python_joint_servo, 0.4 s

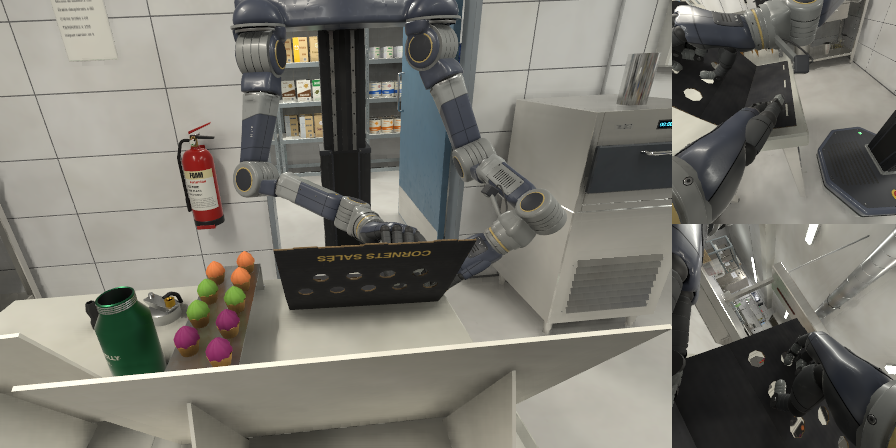R joints 19 15 -72 74 -95 -33 87, 558 48 98, 85 1 -53, 46 50 74, 15, tips 18 25 107, 18 66 108, 6 45 63, -10 43 56, -22 41 51. L joints 43 29 -49 61 67 -96 -69, 397 169 -4, -43 -16 -89, -25 97 -5, 28, tips 55 -104 74, 26 -141 101, 5 -154 102, -18 -147 94, -41 -125 82. Torso joints 691. Base. Camera 1067 -94 434, -91 4 -40, 7 100 -4
right.servo_j([0.340, 0.261, -1.252, 1.290, -1.655, -0.579, 1.525])
right.gripper.move(0.015)
right.move_thumb(0.018, 0.025, 0.107)
right.move_index(0.018, 0.066, 0.108)
right.move_middle(0.006, 0.045, 0.063)
right.move_ring(-0.010, 0.043, 0.056)
right.move_little(-0.022, 0.041, 0.051)
left.servo_j([0.753, 0.508, -0.850, 1.066, 1.162, -1.678, -1.209])
left.gripper.move(0.028)
left.move_thumb(0.055, -0.104, 0.074)
left.move_index(0.026, -0.141, 0.101)
left.move_middle(0.005, -0.154, 0.102)
left.move_ring(-0.018, -0.147, 0.094)
left.move_little(-0.041, -0.125, 0.082)
torso.move(0.691)
base.move(0.000, 0.000, 0.000)

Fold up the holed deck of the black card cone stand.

right.servo_j([0.211, 0.376, -1.097, 1.298, -0.892, -0.522, 0.971])
right.gripper.move(0.001)
right.move_thumb(0.018, 0.034, 0.103)
right.move_index(0.019, 0.058, 0.104)
right.move_middle(0.006, 0.044, 0.063)
right.move_little(-0.021, 0.041, 0.051)
left.servo_j([0.744, 0.513, -0.855, 1.056, 1.155, -1.680, -1.196])
left.move_thumb(0.056, -0.104, 0.074)
left.move_index(0.027, -0.143, 0.098)
left.move_middle(0.005, -0.153, 0.102)
left.move_ring(-0.017, -0.142, 0.101)
left.move_little(-0.044, -0.128, 0.076)
